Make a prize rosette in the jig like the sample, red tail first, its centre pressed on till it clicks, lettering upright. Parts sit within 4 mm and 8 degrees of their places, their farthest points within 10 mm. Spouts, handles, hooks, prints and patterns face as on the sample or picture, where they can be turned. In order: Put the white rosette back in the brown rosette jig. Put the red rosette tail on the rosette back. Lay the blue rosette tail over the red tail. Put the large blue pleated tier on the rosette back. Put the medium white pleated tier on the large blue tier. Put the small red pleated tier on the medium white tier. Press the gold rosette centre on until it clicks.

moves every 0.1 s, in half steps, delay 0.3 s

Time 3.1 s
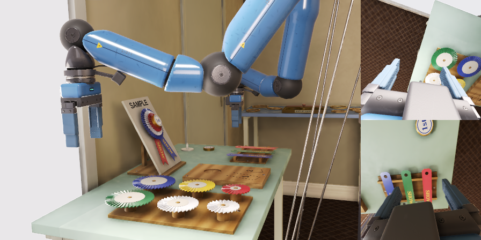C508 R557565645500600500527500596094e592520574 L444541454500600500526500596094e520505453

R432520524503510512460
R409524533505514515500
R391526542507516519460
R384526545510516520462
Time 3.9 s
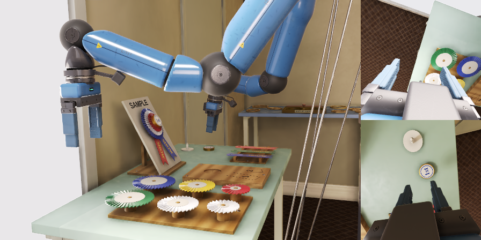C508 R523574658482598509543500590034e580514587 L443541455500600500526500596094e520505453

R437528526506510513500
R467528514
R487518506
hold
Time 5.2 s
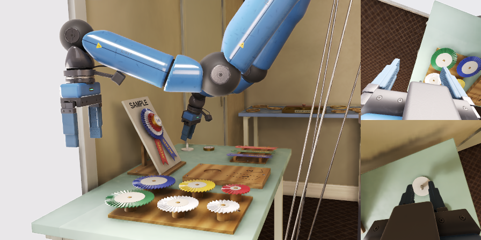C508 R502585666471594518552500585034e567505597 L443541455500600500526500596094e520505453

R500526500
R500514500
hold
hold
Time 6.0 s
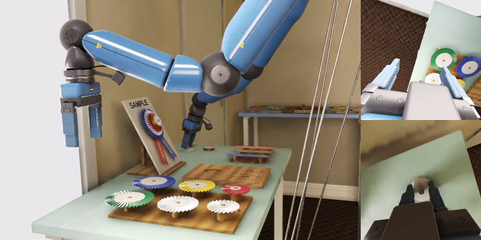C508 R502592666470594518552500585034e565502600 L443541455500600500526500596094e520505453

hold
hold
hold
hold
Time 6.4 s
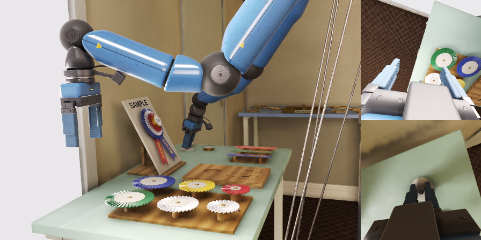C508 R502592666470594518552500585010e565502600 L443541455500600500526500596094e520505453

R500500500500500500497
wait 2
R502478499
R504458494
R515454471
R528460444500498500500
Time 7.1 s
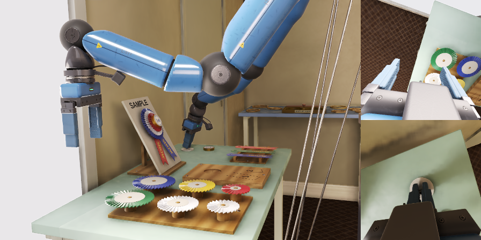C508 R502592666470594518552500585010e566503599 L443541455500600500526500596094e520505453

R540470423500496500500
R549484403500494500500
R554496387500494500500
R554500383500494500500
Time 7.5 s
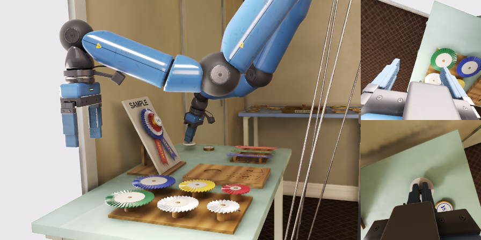C508 R506582658470594518551500586010e576514585 L443541455500600500526500596094e520505453

R548502379500494500500
R538502377500494500500
R528502373498494501500
R518502371498494501500
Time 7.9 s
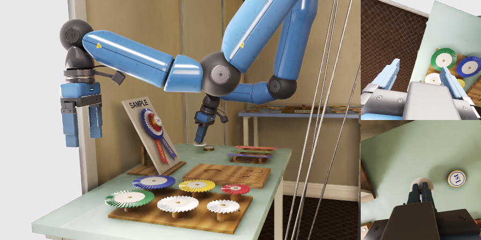C508 R518581633470594517547499588010e593521563 L443541454500600500526500596094e520505453

R509502371499494498500
R500500371499494498500
R495502371498494501500
R493502370498494501500
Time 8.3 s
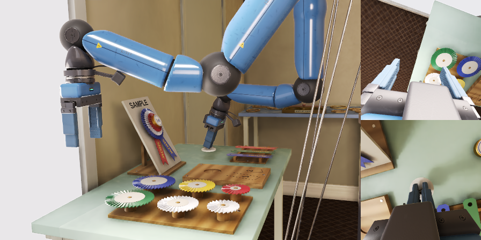C508 R523581605469594516544499590010e609521551 L443541454500600500526500596094e520505453

R492502373498492501500
R493504381498492501500
R494512401
R495520434
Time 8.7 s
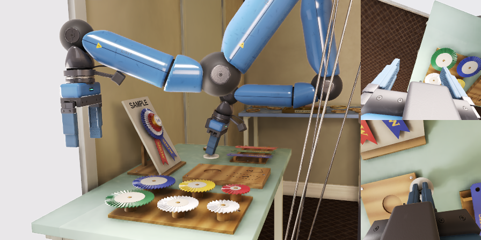C508 R523581577469594515540499592010e620520553 L443541454500600500526500596094e520505453

R496520464498498501500
R499512485
hold
hold
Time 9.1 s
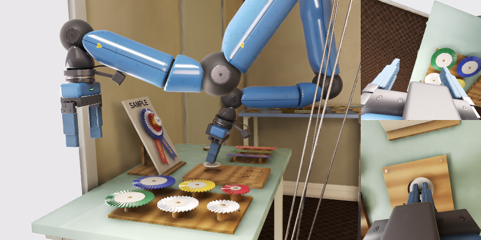C508 R522584558468594513537499593010e620520558 L443541454500600500526500596094e520505453

hold
hold
R500504500
R501510502
R501512502
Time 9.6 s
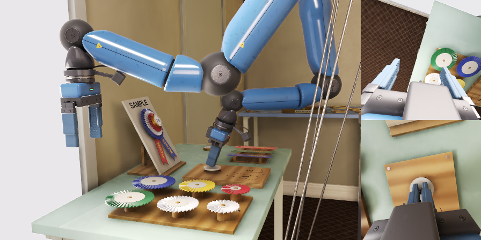C508 R522585558468594513537500593010e620520558 L443541455500600500526500596094e520505453

R500512500
R500510500
R502508499500500500524
hold
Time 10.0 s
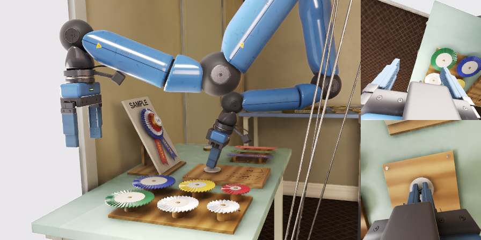C508 R522587558468594513537500593010e619520558 L443541455500600500526500596094e520505453

hold
hold
hold
hold
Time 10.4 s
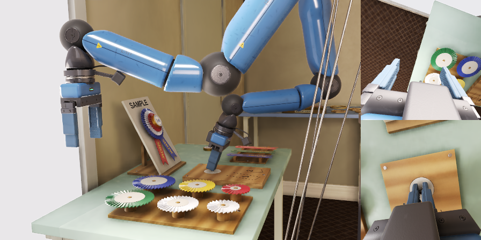C508 R522588558468594513537500593024e619520558 L443541455500600500526500596094e520505453

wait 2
R500480500
R503460505500500500512
R516452528498500496500
R533456555497500495500
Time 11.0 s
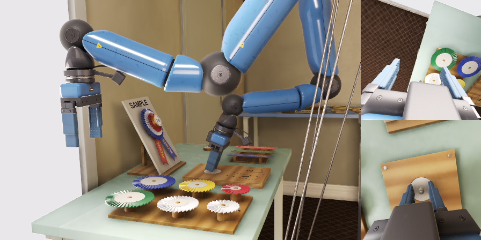C508 R522587558468594513537500593034e619520558 L443541455500600500526500596094e520505453

R548470581496500491500
R558488596497500488500
R560498602497500488500
R563502603497500488500
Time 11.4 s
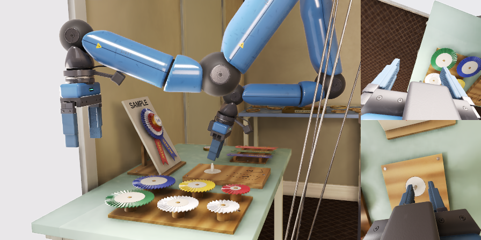C508 R527578567471595511536500593038e624518553 L443541454500600500526500596094e520505453

R561502604497500488500
R559502603498500487500
R560502604498500487500
R562502605496502487500
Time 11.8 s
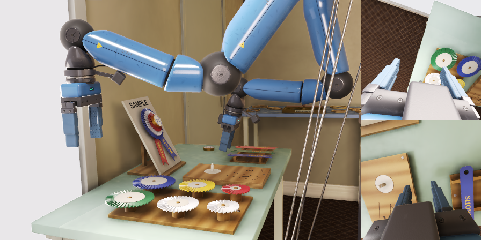C508 R540577589478597507536501593046e620519543 L443541454500600500526500596094e520505453

R562502605496502487500
R561500604498500487500
R561500604498500487500
R561502604496500487500
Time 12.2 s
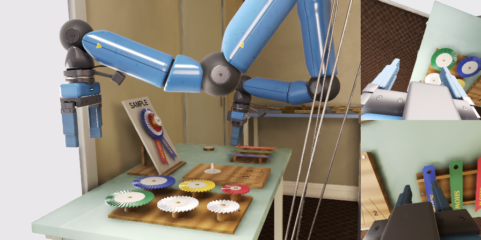C508 R555578614488599503537501593046e607521546 L443541454500600500526500596094e520505453

R557508595496500487500
R549514583498500487500
R532524556
R516528528
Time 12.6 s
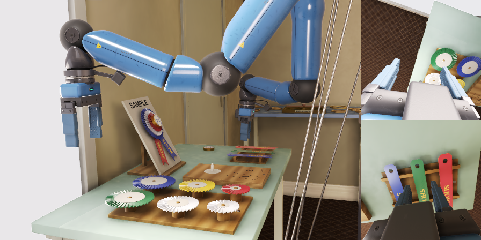C508 R567578634495600501536501593046e599522561 L443541454500600500526500596094e520505453

R504518509
hold
hold
R500500500
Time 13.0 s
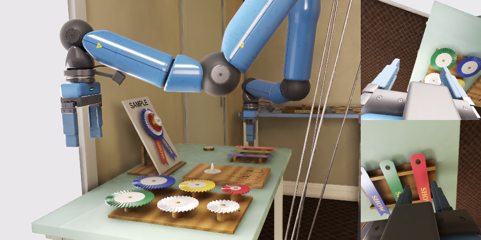C508 R573583644500600500536500593046e597521568 L443541455500600500526500596094e520505453

R500504500
R500514500
R500526500
R500530500
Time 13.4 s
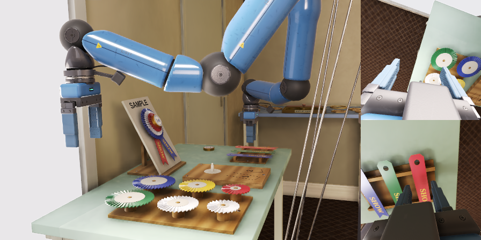C508 R573583644500600500536500593046e597521568 L443541454500600500526500596094e520505453

R500528500
R500516500
hold
R500498500500500500500
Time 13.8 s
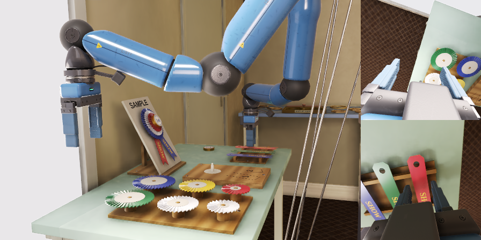C508 R573590644500600500536500593046e597521568 L443541455500600500526500596094e520505453

R500500500500500500489
hold
hold
R500498500
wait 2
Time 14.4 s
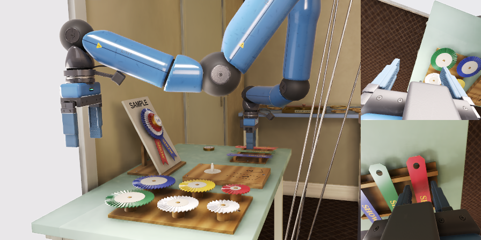C508 R573591644500600500536500593046e597521568 L443541455500600500526500596094e520505453

hold
hold
R500480500
R498460496
R488448470500502500500
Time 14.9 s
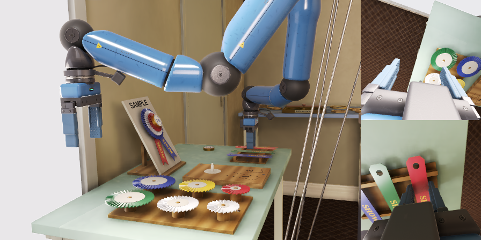C508 R573590644500600500536500593035e597521568 L443541455500600500526500596094e520505453

R476446441497504499500
R464464413497506499500
R457486394500510500500
R454496387500510500500
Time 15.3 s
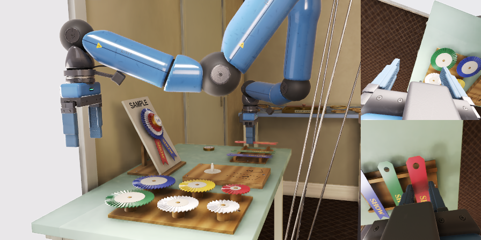C508 R570580638500600500538500593035e598521563 L443541455500600500526500596094e520505453

R454500387498510501500
R455502389498510501500
R452502388498508501500
R452502388498508501500
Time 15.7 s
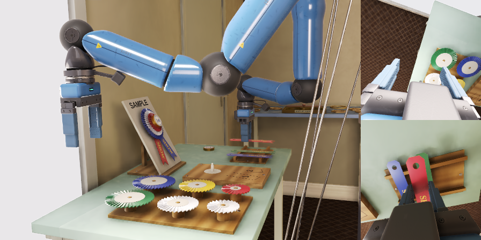C508 R560578614500600500545500589035e606521549 L443541454500600500526500596094e520505453

R454500387499510503500
R454500387499510503500
R454502387498510501500
R451500386498510501500
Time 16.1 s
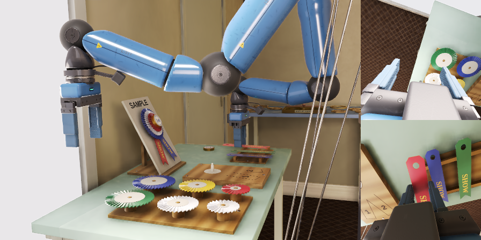C508 R551578593501600500550499587035e617520546 L443541455500600500526500596094e520505453

R452500388498508501500
R457504397498508501500
R462508407498510501500
R472514433
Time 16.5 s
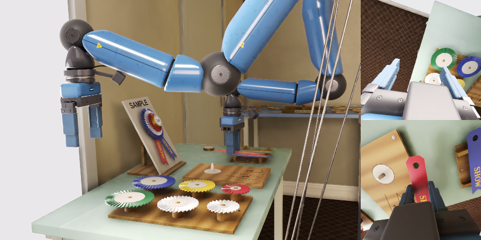C508 R541578568500600501556499583035e619520554 L443541454500600500526500596094e520505453

R483520461
R494514483
R497506495
hold
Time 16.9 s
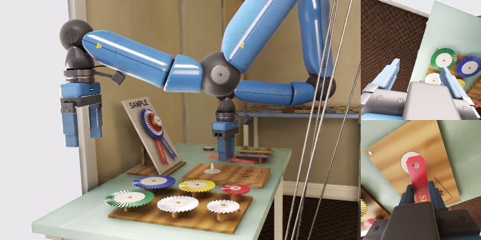C508 R534581550500600501560499580035e613521557 L443541454500600500526500596094e520505453

hold
R502506499
R504514498
R502524499
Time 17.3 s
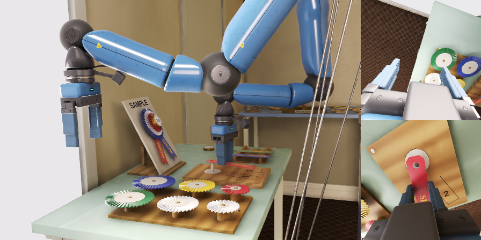C508 R533582550500600500560500580035e613521557 L443541455500600500526500596094e520505453

R500530500
R501528502
R500522500500500500511
R500512500
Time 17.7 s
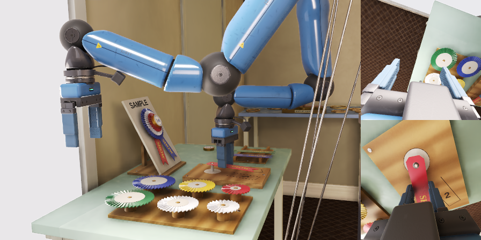C508 R534587549500600500560500580035e613521557 L443541454500600500526500596094e520505453

hold
hold
hold
hold
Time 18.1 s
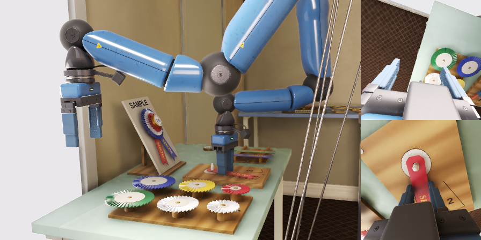C508 R534590550500600500560500580046e613521557 L443541455500600500526500596094e520505453

R500478500
R503456505
R515446531500496500500
R528448562500492500500
R539468590500488500500
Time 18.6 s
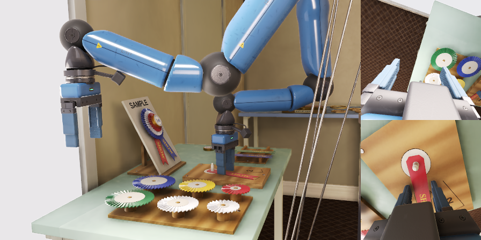C508 R534587550500600500560500580046e613521557 L443541455500600500526500596094e520505453

R547488611500486500500
R550498618500484500500
R550500618502484499500
R550502618504484498500
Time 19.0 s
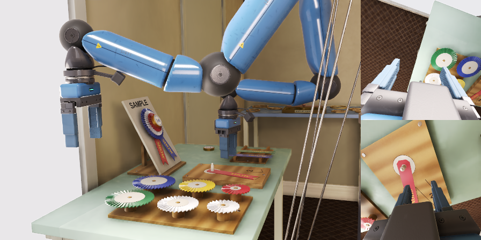C508 R542578568499600499553501585046e620519552 L443541454500600500526500596094e520505453

R550502618502484499500
R547508611502484499500
R543514597504486498500
R530524566
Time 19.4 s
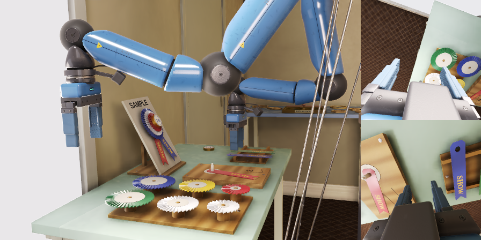C508 R552578594499600499543501590046e615520544 L443541454500600500526500596094e520505453

R515532535501498497500
R507522514
R502506504
hold
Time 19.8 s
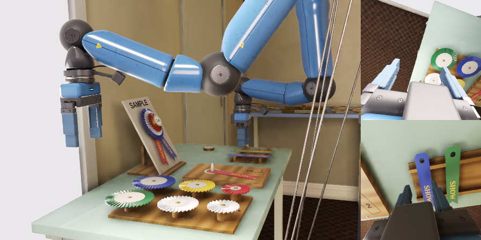C508 R559583609500600499537501593046e608521546 L443541455500600500526500596094e520505453

hold
R500514500
R500528500
R500532500
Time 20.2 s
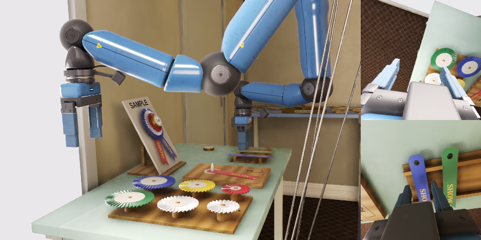C508 R559583609500600500537500593046e608521547 L443541454500600500526500596094e520505453

R500528500
R500516500
hold
hold
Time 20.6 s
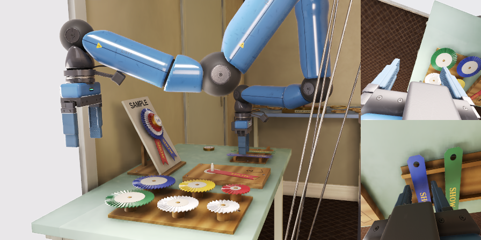C508 R559589609501600500537500593046e608521547 L443541455500600500526500596094e520505453

R502500499501498502488
hold
R500498500500500500500
hold
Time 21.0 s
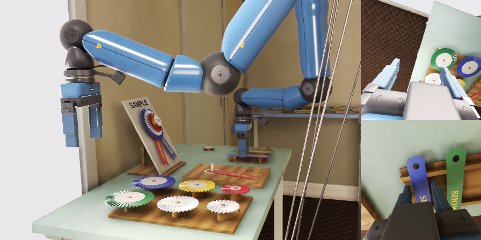C508 R559591609500600500536500593046e608521547 L443541454500600500526500596094e520505453

hold
hold
hold
hold
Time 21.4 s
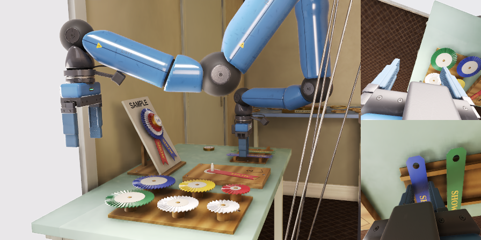C508 R559590609500600500536500593035e608521547 L443541455500600500526500596094e520505453

R500482500
R498462496
R490450476500498500500
R480446450500494500500
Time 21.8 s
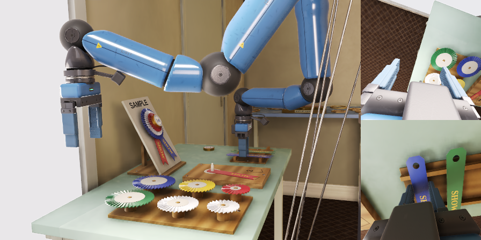C508 R559590609500600500536500593035e608521547 L443541455500600500526500596094e520505453

R469462422500490500500
R457484403500486500500
R456496395498484501500
R456500395498484501500
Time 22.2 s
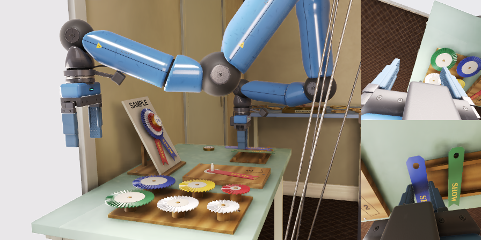C508 R556579602500600501533500594035e613520544 L443541455500600500526500596094e520505453

R453502394498486501500
R454502396498486501500
R457504403497484499500
R463508415497486499500
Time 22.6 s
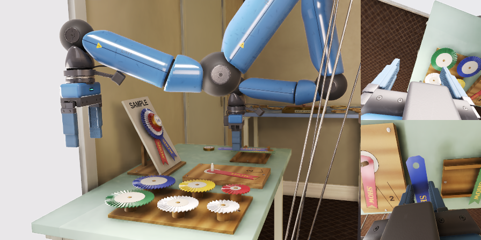C508 R546578579500600501522499598035e620519549 L443541454500600500526500596094e520505453

R475516439498492501500
R485520465
R495514485
hold
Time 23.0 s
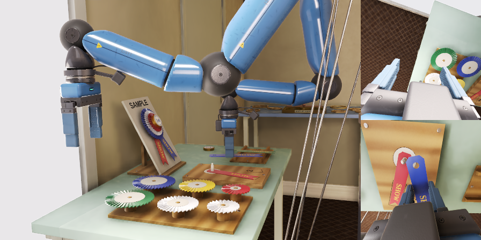C508 R537580558500600501512499599035e617520556 L443541455500600500526500596094e520505453

hold
R500506500
R500514500
R500524500
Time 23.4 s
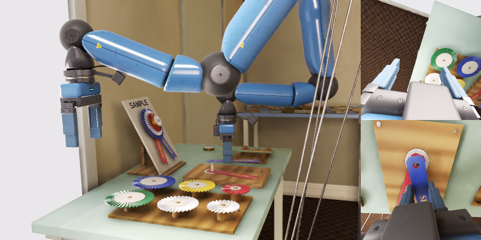C508 R536582556500600500512500599035e616520556 L443541455500600500526500596094e520505453

R500530500
R502528499
R503522501500500500511
hold
